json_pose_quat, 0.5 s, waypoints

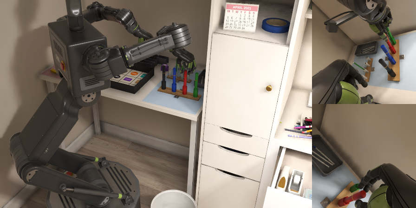R 525 -82 141, 0 0 -100, 78 -63 0, 22, tips 15 28 124, 23 65 125, 7 65 126, -10 40 63, -22 39 58. L 403 102 194, 0 -1 -100, -94 34 0, 8, tips 15 -30 125, 16 -63 126, 6 -43 74, -10 -40 66, -22 -39 59. Base. Camera -402 -1419 1006, 41 73 -55, 87 -49 0
{"right": {"position": [0.525, -0.082, 0.141], "rotation": [0.001, 0.902, 0.431, 0.000], "gripper": 0.022, "thumb": [0.015, 0.028, 0.124], "index": [0.023, 0.065, 0.125], "middle": [0.007, 0.065, 0.126], "ring": [-0.010, 0.040, 0.063], "little": [-0.022, 0.039, 0.058]}, "left": {"position": [0.403, 0.102, 0.194], "rotation": [0.001, 0.576, -0.817, 0.003], "gripper": 0.008, "thumb": [0.015, -0.030, 0.125], "index": [0.016, -0.063, 0.126], "middle": [0.006, -0.043, 0.074], "ring": [-0.010, -0.040, 0.066], "little": [-0.022, -0.039, 0.059]}, "base": [0.000, 0.000, 0.000]}

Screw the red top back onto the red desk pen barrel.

{"right": {"position": [0.524, -0.083, 0.140], "rotation": [-0.003, 0.557, 0.831, -0.001], "thumb": [0.015, 0.029, 0.124], "ring": [-0.010, 0.040, 0.066], "little": [-0.022, 0.039, 0.059]}, "left": {"position": [0.403, 0.101, 0.194], "rotation": [0.000, 0.576, -0.817, 0.003], "index": [0.015, -0.063, 0.126], "ring": [-0.010, -0.040, 0.065], "little": [-0.021, -0.039, 0.060]}}
